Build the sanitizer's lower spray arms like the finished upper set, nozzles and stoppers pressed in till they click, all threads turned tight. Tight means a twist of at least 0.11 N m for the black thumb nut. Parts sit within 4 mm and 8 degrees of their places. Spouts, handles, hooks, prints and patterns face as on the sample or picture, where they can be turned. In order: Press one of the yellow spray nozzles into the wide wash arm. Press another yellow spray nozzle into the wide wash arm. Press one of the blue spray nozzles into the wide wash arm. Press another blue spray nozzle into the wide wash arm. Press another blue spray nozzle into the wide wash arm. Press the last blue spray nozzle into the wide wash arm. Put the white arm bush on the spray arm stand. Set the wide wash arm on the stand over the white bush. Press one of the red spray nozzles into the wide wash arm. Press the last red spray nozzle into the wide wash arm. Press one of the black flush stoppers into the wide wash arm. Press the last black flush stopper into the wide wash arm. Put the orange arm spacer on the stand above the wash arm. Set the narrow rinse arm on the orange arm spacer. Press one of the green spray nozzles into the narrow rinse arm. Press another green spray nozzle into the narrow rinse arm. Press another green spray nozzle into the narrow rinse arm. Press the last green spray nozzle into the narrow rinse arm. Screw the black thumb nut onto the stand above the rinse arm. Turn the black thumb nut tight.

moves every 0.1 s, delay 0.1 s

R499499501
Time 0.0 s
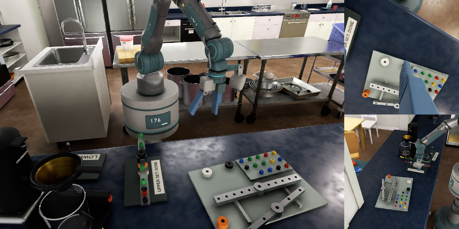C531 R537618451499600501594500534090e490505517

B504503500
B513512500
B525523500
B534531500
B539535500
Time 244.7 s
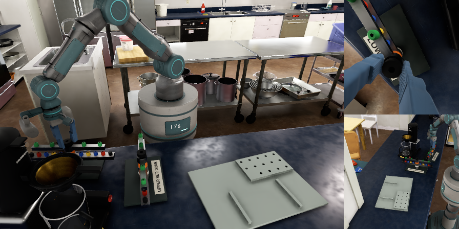C531 R386645434500600500429500429034e441525488

hold
hold
R501499501
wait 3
R501499501500500500510
hold
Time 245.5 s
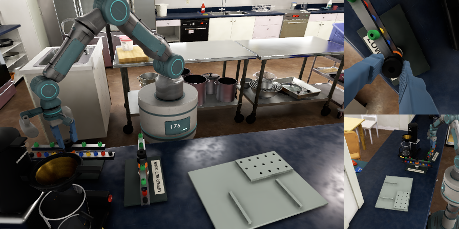C531 R386645434500600500429500429035e441525488

hold
hold
R501497502
R499492503501501500500
R499483505
R502469507
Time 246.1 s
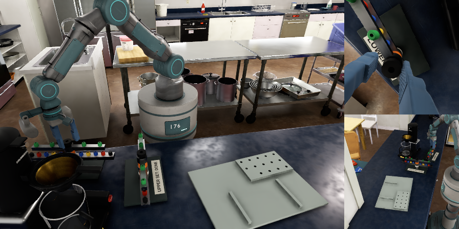C531 R386644434501600501429501430045e441525488

R507459510500500500540
R516454516500500500540
R521460521500500500540
R519470519500500500540
R513480514
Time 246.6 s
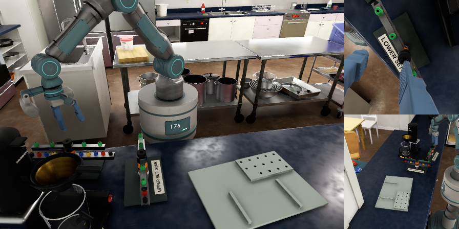C531 R391625440500600501429501430074e450513497

R506490507
R502496503
R501499502
hold
hold
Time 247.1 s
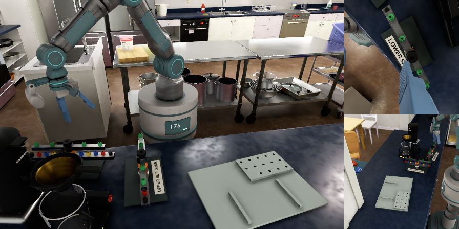C531 R394620444500600501429501430090e454510501

hold
hold
hold
hold
hold
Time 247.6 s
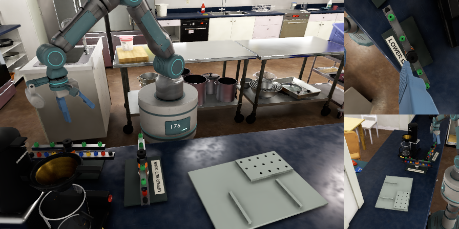C531 R395620444500600501429501430090e454510501

hold
hold
hold
hold
hold
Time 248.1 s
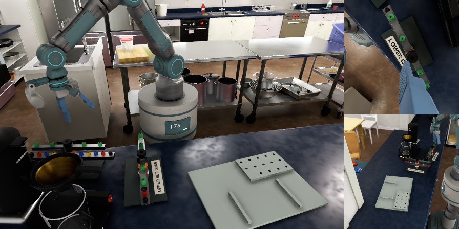C531 R395620444500600501429501430090e454510501

done
